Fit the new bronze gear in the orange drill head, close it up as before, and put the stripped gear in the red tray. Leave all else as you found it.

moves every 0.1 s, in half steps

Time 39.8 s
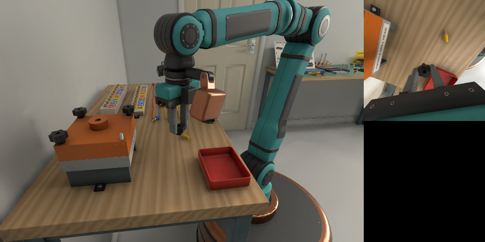C526 R497565363499600500569500572030

R606564580500598500500
R597566572500596500500
R581568560500588500500
R555564540500566500500
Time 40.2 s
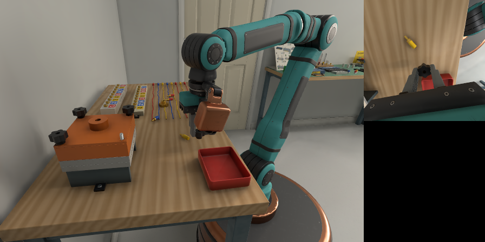C526 R513576375499600500597501524030

R532556521
R514544508
R503534502
R500522500
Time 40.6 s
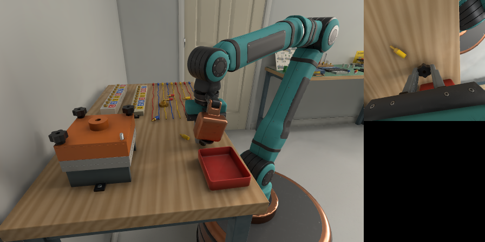C526 R516583377500600500599500513030

hold
R501504498
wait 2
R503500499500500500516
hold
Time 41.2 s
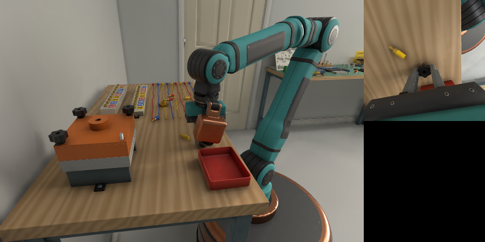C526 R516584377499600500599501513030

hold
hold
R500486500
R500468500
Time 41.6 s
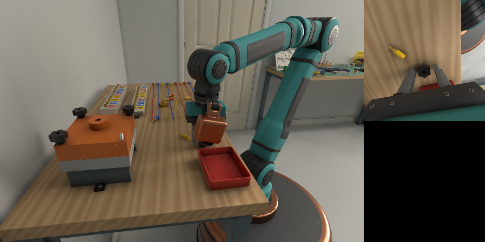C526 R516584377500600500599500513046

R492448498500518500500
R477436496500546500500
R455432494500578500500
R431428491500604500500
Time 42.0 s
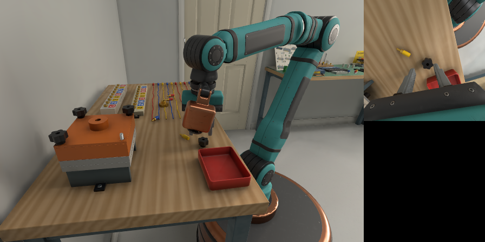C526 R512575377500600500599500489046

R412426492500618500500
R401426490500624500500
R395426489500628500500
R393426488500628500500
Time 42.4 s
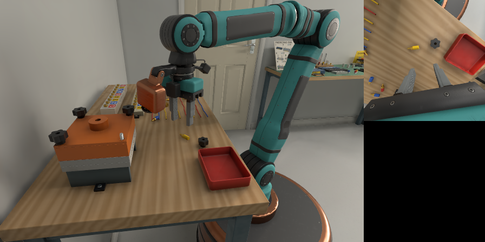C526 R497564375500600500572500431046

R392426489500628500500
R392426489502628501500
R394428490502628501500
R395428489502628501500
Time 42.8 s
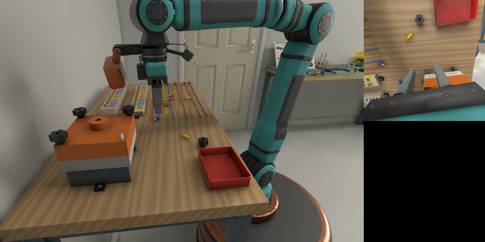C526 R483554374500600500521500402046

R401438490502628501500
R410450491502626501500
R425468493502616501500
R445486495499600502500
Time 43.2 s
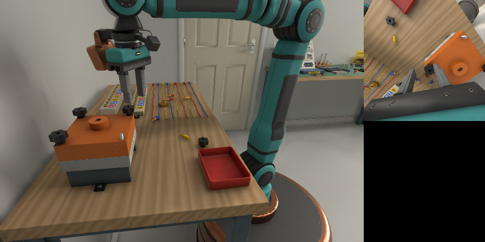C526 R467545372500600500450500413046

R463506496499582502500
R478526498499568502500
R488540500500552500500
R496550502
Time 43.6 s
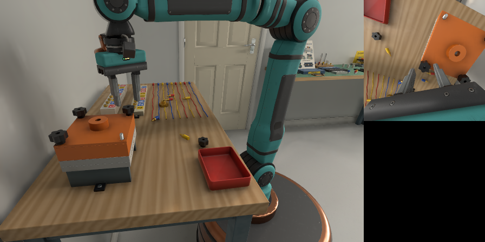C526 R463548371500600500425500434046

R499544502
R502528501
hold
hold
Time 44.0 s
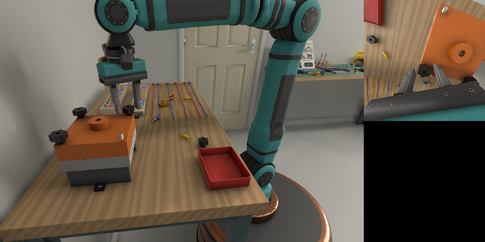C526 R463554372500600500420500439046

hold
hold
R502498501500500500460
R502498501500500500460
R502498501500500500460
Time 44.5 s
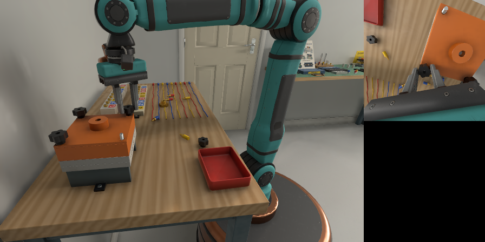C526 R463554372500600500421500439031

R502498501500500500490
R502498501500476500490
R502498501500432500490
R502498501500386500500
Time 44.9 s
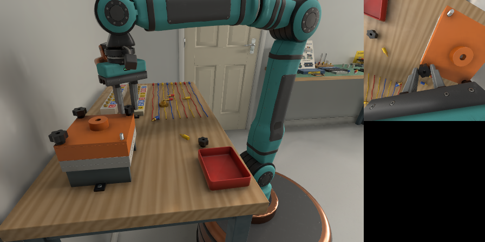C526 R463554372500600500427500432030

R502498501500358500500
R502498501500346500500
R502498501500342500500
R502498501500340500500
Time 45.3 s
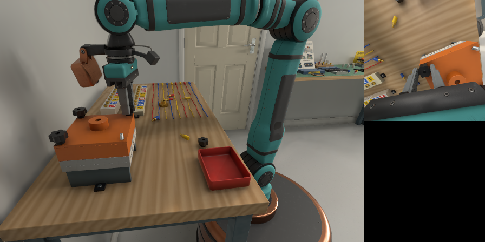C526 R463554372500600500504500400030

R502498501500340500500
R502498501500340500500
R502498501500340500500
R502498501500340500500
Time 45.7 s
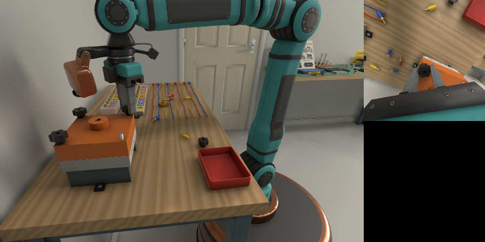C526 R463554372500600500577500437030

R502498501500342500500
R502498501500342500500
R502498501500342500500
R502498501500340500500
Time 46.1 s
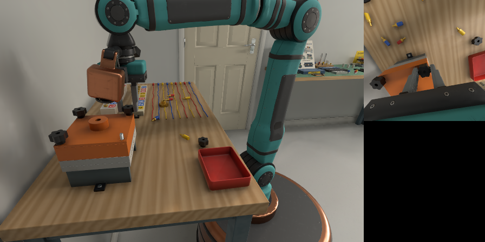C526 R463554372500600500599500515030

R502498501500340500500
R502498501500340500500
R502498501500340500500
R502498501500340500500
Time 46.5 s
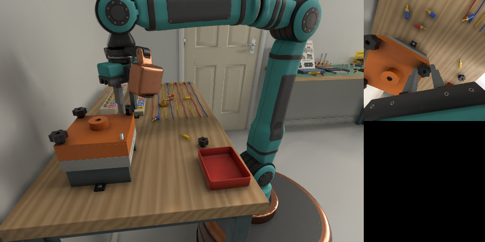C526 R463554372500600500555500583030

R502498501500340500500
R502498501500366500500
R502498501500410500500
hold
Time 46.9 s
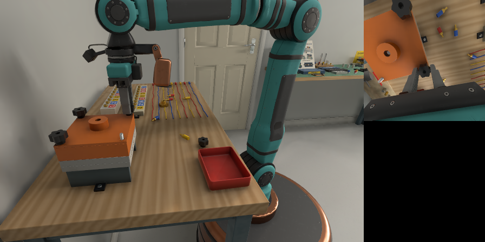C526 R463554372500600500492500600030

hold
hold
hold
hold
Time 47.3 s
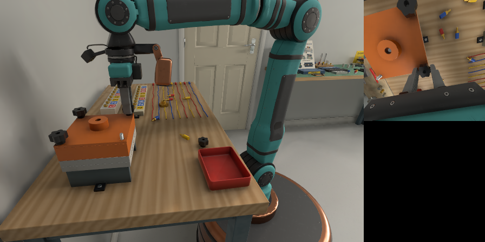C526 R463554372500600500487500599030

R502498501500546500510
R502498501500590500500
R502498501500632500500
R503496502500648500500
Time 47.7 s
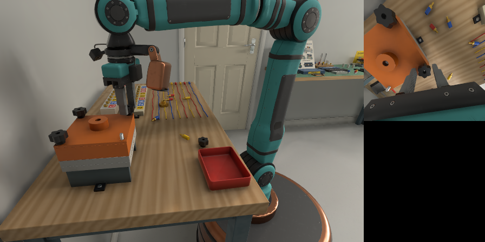C526 R463554372500600500531500595040

R503498502500654500500
R503498502500656500500
R502498501500656500500
R502498501500656500500
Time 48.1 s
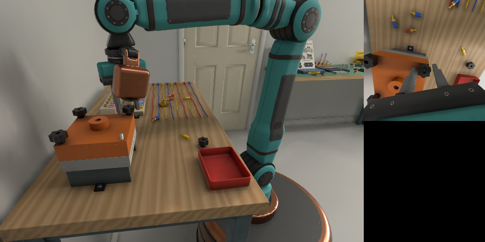C526 R463554372500600500590500543040

R502496501499656502500
R502498501499656502500
R502498501499656502500
R502498501500656500500
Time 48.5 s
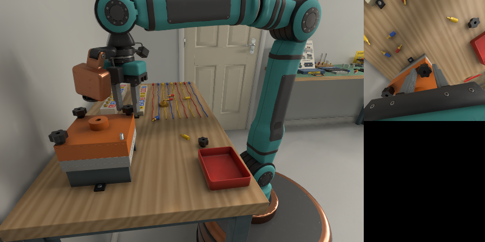C526 R463554372500600500593500463040

R502498501500656500500
R503496499500656500500
R504498500502656501500
R504496500502656501500
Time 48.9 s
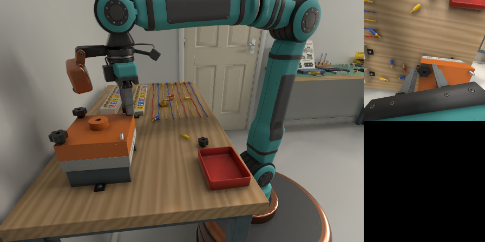C526 R463554372500600500536500407040

R503498502502656501500
R502498501499656502500
R502498501499656502500
R502498501499656502500
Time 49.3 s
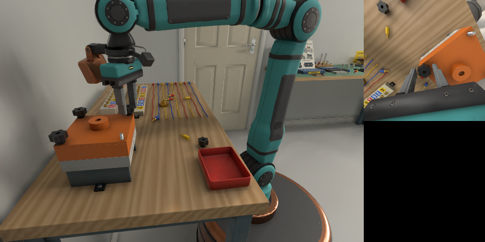C526 R463554372500600500457500410040

R502496501500656500500
R502498501500656500500
R502498501500656500500
R502498501500656500500
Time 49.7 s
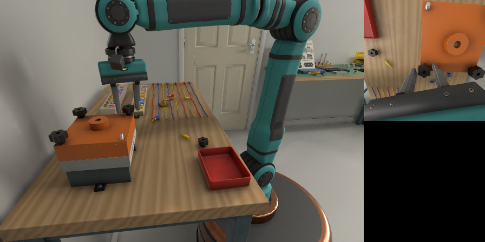C526 R463554372499600500404499470040

R502498501500656500500
R502496501500656500500
R502498501500656500500
R502498501500648500500
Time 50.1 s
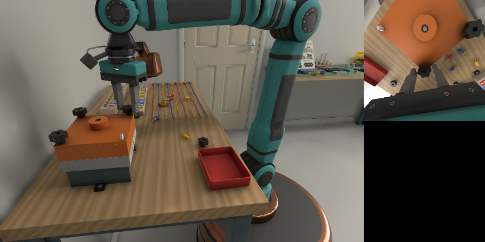C526 R463554372499600500409499541040

R502498501500610500500
R502498501498566499500
hold
hold
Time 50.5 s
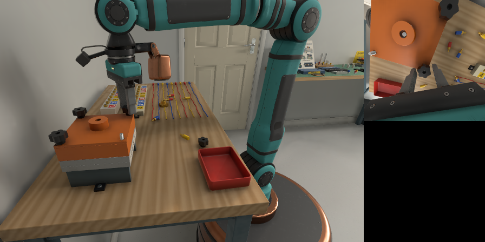C526 R462554372500600500438500579040

R503498502500502500500
hold
hold
R503496499500454500460
R503496499500408500500
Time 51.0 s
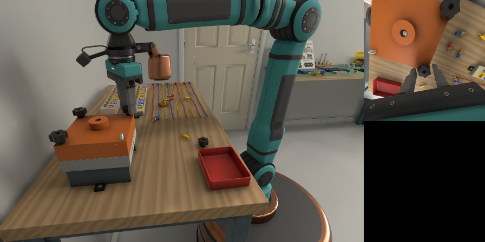C526 R463554372500600500432500573031

R502496501500368500500
R502496501500352500500
R502496501500346500500
R502496501500344500500
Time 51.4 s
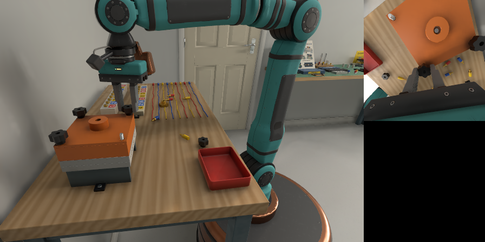C526 R463554372500600500400500506030

R502496501500344500500
R502496501500344500500
R502496501500344500500
R502496501500344500500
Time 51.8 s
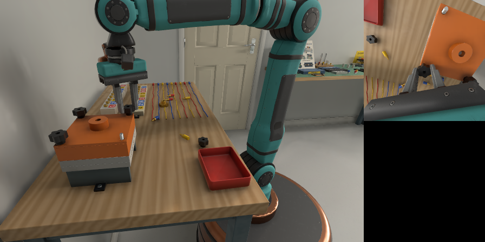C526 R463554372500600500421500439030

R502496501500344500500
R502496501500342500500
R502496501500342500500
R502496501500342500500
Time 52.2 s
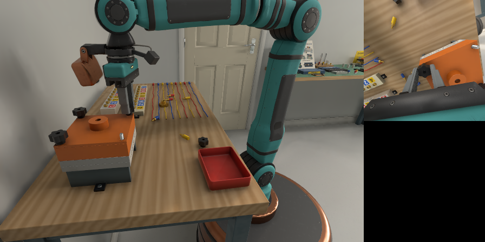C526 R463554372500600500501500400030

R502496501500344500500
R502496501500344500500
R502496501500344500500
R502496501500344500500
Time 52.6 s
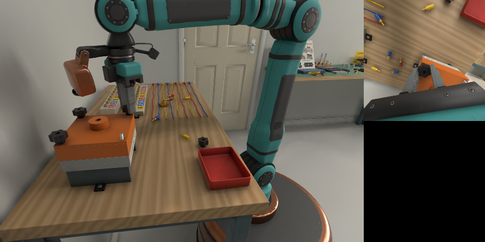C526 R463554372500600500574500433030

R502496501500344500500
R502496501500344500500
R502496501500342500500
R502496501500342500500
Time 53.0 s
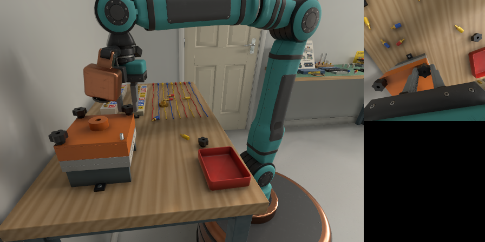C526 R463554371500600500600500509030

R502496501500342500500
R502496501500344500500
R502496501500344500500
R502496501500344500500
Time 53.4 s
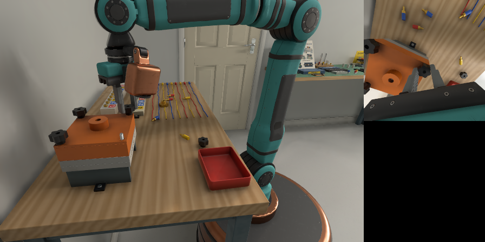C526 R463554372500600500561500579030

R502496501500344500500
R502496501500350500500
R502496501500388500500
hold
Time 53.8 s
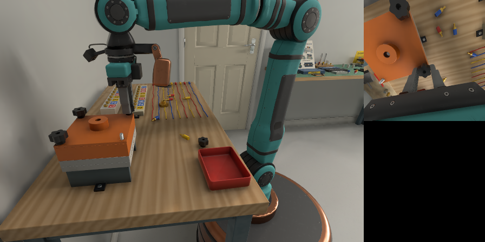C526 R463554372500600500493500600030

hold
hold
hold
hold
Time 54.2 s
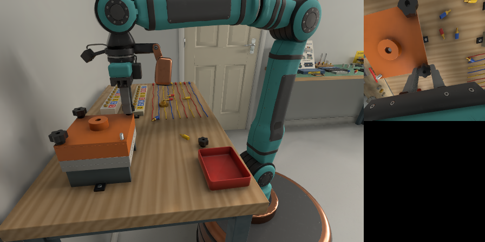C526 R463554372500600500486500599030

R502496501500544500510
R502496501500590500500
R502498501500632500500
R502498501500648500500
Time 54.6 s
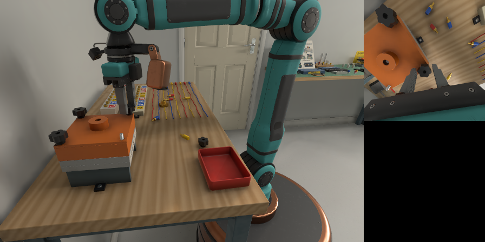C526 R463553372500600500530500596040

R502498501500654500500
R503498502499656502500
R503498502499656502500
R503498502499656502500
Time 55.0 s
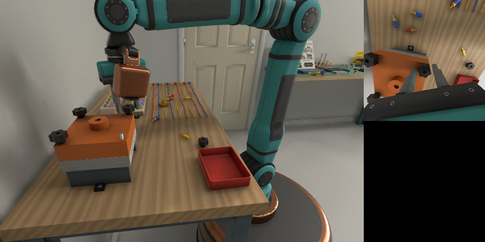C526 R463554372500600500585500553040

R502498501500656500500
R502498501500658500500
R502498501500658500500
R502498501499656502500
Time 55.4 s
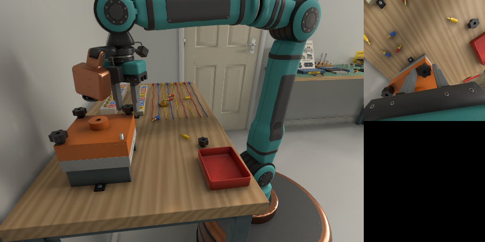C526 R463554372500600500593500464040

R502498501499656502500
R502498501499656502500
R504498500500656500500
R504496500500656500500
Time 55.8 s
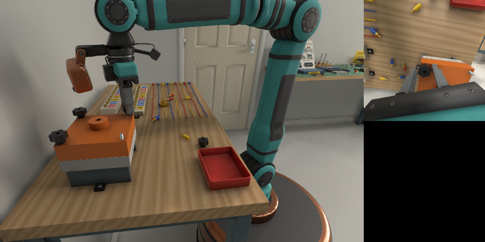C526 R463554372500600500537500407040

R504496500500656500500
R502496501502656501500
R502498501502658501500
R502498501500658500500
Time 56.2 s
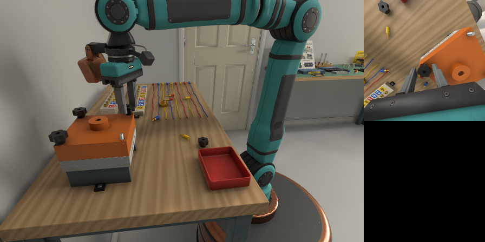C526 R463554372500600500457500410040

R502498501500656500500
R502498501500656500500
R502498501500656500500
R502498501500656500500
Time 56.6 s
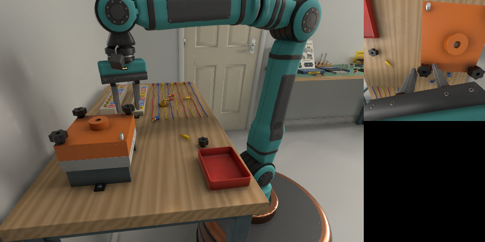C526 R463554372500600500405500470040

R502498501500656500500
R502498501500656500500
R502498501500656500500
R502498501500650500500
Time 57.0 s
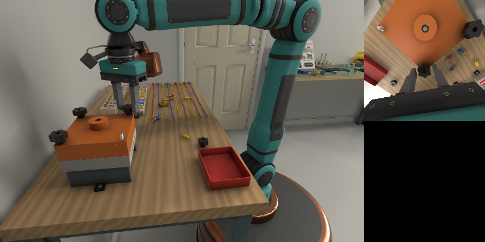C526 R463554372500600500413500549040

R502496501500612500500
hold
hold
hold
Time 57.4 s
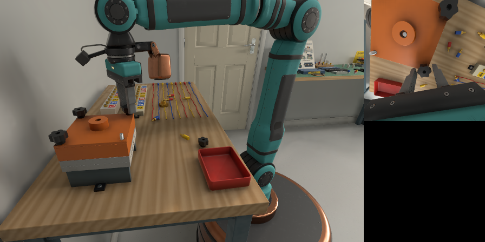C526 R463553372500600500438500578040

hold
hold
R503498502500456500460
R503498502500410500500
R503498502500368500500
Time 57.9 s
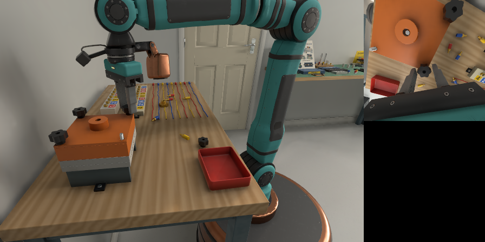C526 R463553372500600500432500573040

R502498501500352500500
R502498501500346500500
R502498501500344500500
R502498501500344500500
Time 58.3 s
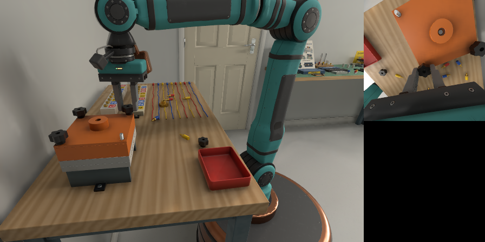C526 R463553372500600500400500496030

R502498501500344500500
R503498499500344500500
R503498499500342500500
R503498499500342500500
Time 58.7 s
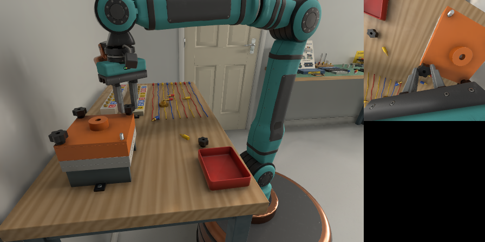C526 R463553372500600500427500431030

R502498501500342500500
R502498501500344500500
R503498502500344500500
R503498502500344500500
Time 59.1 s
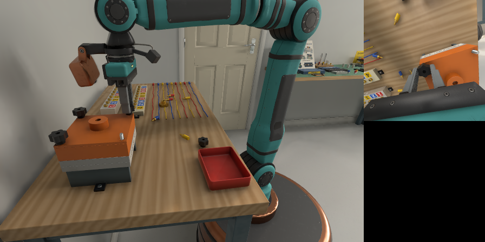C526 R463553372500600500512500401030

R503498502500344500500
R503498502500344500500
R503498502500344500500
R503498502500344500500
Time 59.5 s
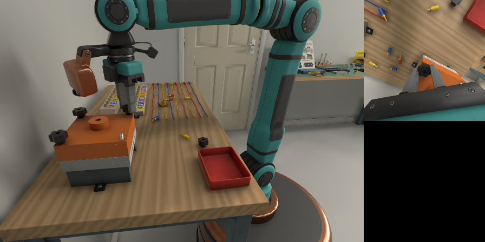C526 R463553371500600500574500433030

R503498502500342500500
R503498502500342500500
R502498501500342500500
R502498501500344500500
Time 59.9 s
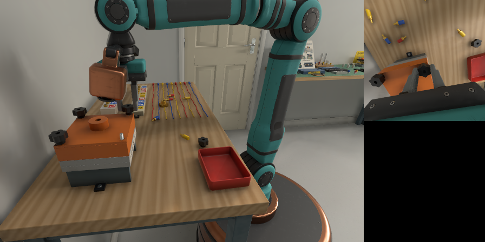C526 R463553371500600500598500519030

R502498501500344500500
R502498501500344500500
R502498501500344500500
R502498501500344500500
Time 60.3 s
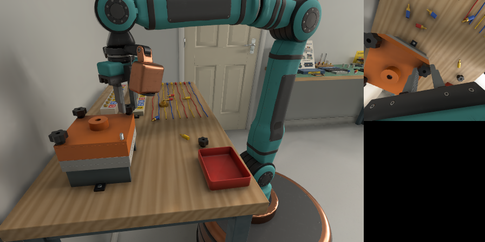C526 R463553371500600500553500585030

R502498501500350500500
R502498501500388500500
hold
hold
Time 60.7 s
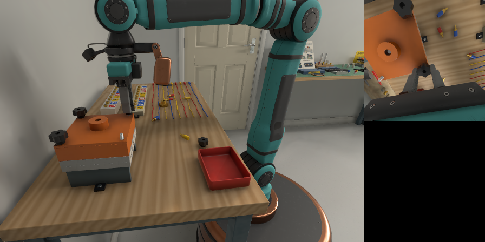C526 R463553372500600500490500600030

hold
hold
hold
R502498501500544500510
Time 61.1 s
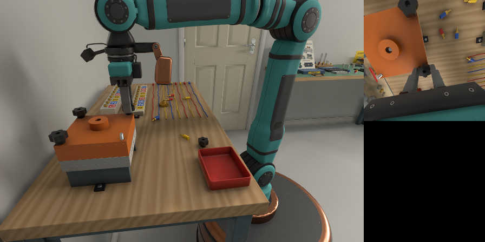C526 R463553372500600500487500599030

R502498501500590500500
R502498501500632500500
R502498501500648500500
R502498501500654500500
